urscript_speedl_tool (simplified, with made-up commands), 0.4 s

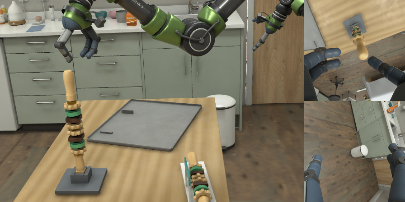R 457 434 1960, -45 54 71, 19 -72 67, 126, tips 0 -75 146, 12 74 147, -12 74 147. L -219 294 1132, -11 99 0, -55 -6 -83, 47, tips 0 33 129, 12 -32 131, -12 -32 131. Base. Camera 675, -2 35 94, 100 6 0

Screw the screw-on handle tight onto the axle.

right: speedl(in_tool([-0.001, 0.000, 0.000, 0.00, 0.00, 0.00]), a=5)
right: rq_move(0)
right: set_thumb([0.000, 0.000, 0.000])
right: set_index([0.000, 0.000, 0.000])
right: set_middle([0.000, 0.000, 0.000])
left: speedl(in_tool([0.103, -0.142, -0.044, -0.48, -0.35, 0.03]), a=5)
left: rq_move(158)
left: set_thumb([0.000, 0.000, 0.000])
left: set_index([0.000, 0.000, 0.000])
left: set_middle([0.000, 0.000, 0.000])
set_base([0.000, 0.000, 0.000])
